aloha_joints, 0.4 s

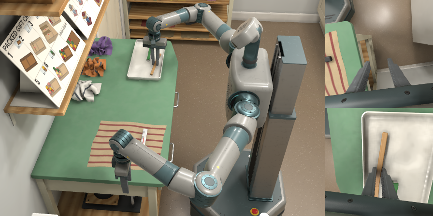R joints 86 66 -78 113 -89 98 -37, 528 -399 817, 0 0 -100, 99 -12 0, 14. L joints 98 72 -83 98 95 -104 27, 538 519 893, 0 0 -100, 1 100 0, 50. Torso joints 525. Base. Camera 284 1427 2195, 8 -72 -69, -100 -10 -2
[1.717, 1.258, -1.451, 1.718, 1.650, -1.820, 0.464, 0.39, 1.492, 1.157, -1.364, 1.971, -1.548, 1.704, -0.643, 0.11, 0.525, 0.000, 0.000, 0.000]

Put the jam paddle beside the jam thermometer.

[1.717, 1.258, -1.451, 1.717, 1.650, -1.820, 0.464, 0.39, 1.492, 1.158, -1.364, 1.974, -1.551, 1.704, -0.641, 0.08, 0.525, 0.000, 0.000, -0.001]
